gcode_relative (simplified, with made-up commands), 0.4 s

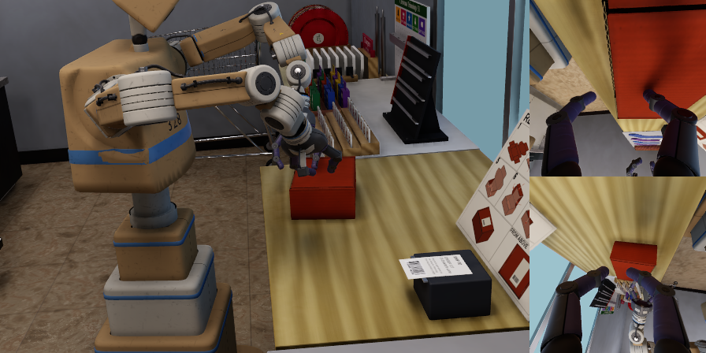R 463 -259 180, 26 62 -74, -97 17 -19, 25, tips 0 -21 146, 0 20 147. L 392 23 97, -5 -45 -89, 100 -4 -3, 70, tips 0 46 146, 0 -41 146. Base. Camera 510 -1633 669, -11 93 -34, 99 10 -7

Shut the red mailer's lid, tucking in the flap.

T1 G91 G1 X0.0 Y0.0 Z0.0 A0.0 B0.0 C0.0 S24.9
T2 G91 G1 X14.9 Y25.4 Z41.4 A-0.7 B-0.1 C0.0 S66.2
T2 M100 (thumb) 0.0 -3.0 -0.2
